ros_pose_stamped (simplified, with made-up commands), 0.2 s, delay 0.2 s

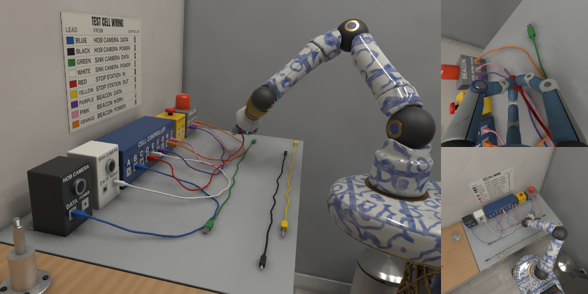R 554 -260 85, 38 -68 -63, -31 54 -78, 6, tips 0 -8 141, 12 3 144, -12 3 143. Base. Camera 317 974 433, 23 -92 -32, -96 -26 7
pose: {position: {x: 0.5544, y: -0.2601, z: 0.0853}, orientation: {x: -0.229, y: 0.872, z: -0.419, w: 0.107}}
gripper: {position: 0.0059}
thumb: {thumb_x: 0.0000, thumb_y: -0.0079, thumb_z: 0.1414}
index: {index_x: 0.0122, index_y: 0.0032, index_z: 0.1436}
middle: {middle_x: -0.0120, middle_y: 0.0034, middle_z: 0.1434}
base: {forward: 0.0000, left: 0.0000, turn_left: 0.000}

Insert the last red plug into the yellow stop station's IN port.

pose: {position: {x: 0.5939, y: -0.2539, z: 0.0837}, orientation: {x: -0.390, y: 0.809, z: -0.397, w: 0.191}}
gripper: {position: 0.0201}
thumb: {thumb_x: 0.0000, thumb_y: 0.0047, thumb_z: 0.1339}
index: {index_x: -0.0238, index_y: -0.0078, index_z: 0.1136}
middle: {middle_x: 0.0231, middle_y: -0.0076, middle_z: 0.1134}
